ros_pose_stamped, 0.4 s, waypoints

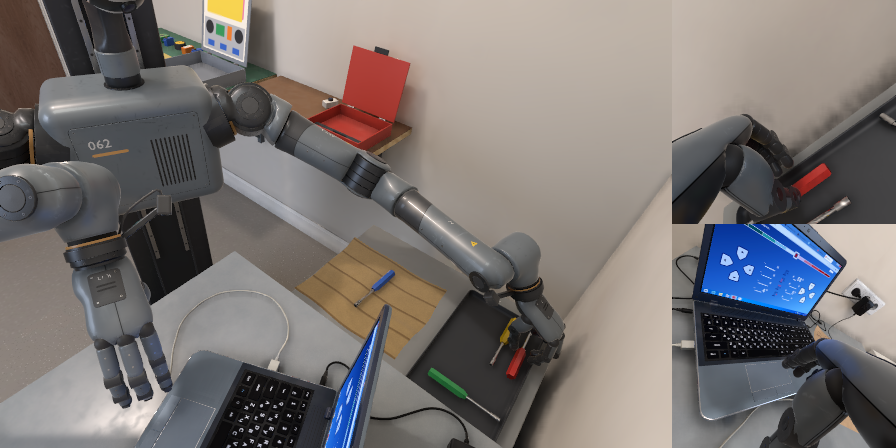R 500 -68 266, 0 0 -100, 100 0 0, 96, tips 17 -13 122, 29 106 123, 6 107 125, -18 107 121. L 674 584 57, -2 -1 -100, -92 -40 2, 23, tips 17 -27 124, 25 -67 124, 6 -66 125, -13 -40 66. Base. Camera 863 -8 753, -65 39 -65, 47 88 6
right_pose: {position: {x: 0.5002, y: -0.0683, z: 0.2656}, orientation: {x: 0.707, y: 0.707, z: 0.000, w: 0.000}}
right_gripper: {position: 0.0960}
right_thumb: {thumb_x: 0.0168, thumb_y: -0.0127, thumb_z: 0.1219}
right_index: {index_x: 0.0291, index_y: 0.1060, index_z: 0.1235}
right_middle: {middle_x: 0.0056, middle_y: 0.1070, middle_z: 0.1246}
right_ring: {ring_x: -0.0180, ring_y: 0.1068, ring_z: 0.1211}
left_pose: {position: {x: 0.6739, y: 0.5835, z: 0.0575}, orientation: {x: 0.836, y: -0.548, z: -0.006, w: 0.011}}
left_gripper: {position: 0.0226}
left_thumb: {thumb_x: 0.0168, thumb_y: -0.0273, thumb_z: 0.1237}
left_index: {index_x: 0.0253, index_y: -0.0665, index_z: 0.1243}
left_middle: {middle_x: 0.0056, middle_y: -0.0662, middle_z: 0.1245}
left_ring: {ring_x: -0.0131, ring_y: -0.0402, ring_z: 0.0663}
base: {forward: 0.0000, left: 0.0000, turn_left: 0.000}

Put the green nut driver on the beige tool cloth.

right_pose: {position: {x: 0.5004, y: -0.0685, z: 0.2655}, orientation: {x: 0.707, y: 0.707, z: 0.000, w: 0.000}}
left_pose: {position: {x: 0.6729, y: 0.5638, z: 0.0565}, orientation: {x: 0.781, y: -0.624, z: -0.008, w: 0.010}}
left_gripper: {position: 0.0299}
left_thumb: {thumb_x: 0.0168, thumb_y: -0.0238, thumb_z: 0.1237}
left_index: {index_x: 0.0253, index_y: -0.0695, index_z: 0.1243}
left_middle: {middle_x: 0.0056, middle_y: -0.0697, middle_z: 0.1245}
left_ring: {ring_x: -0.0132, ring_y: -0.0402, ring_z: 0.0663}
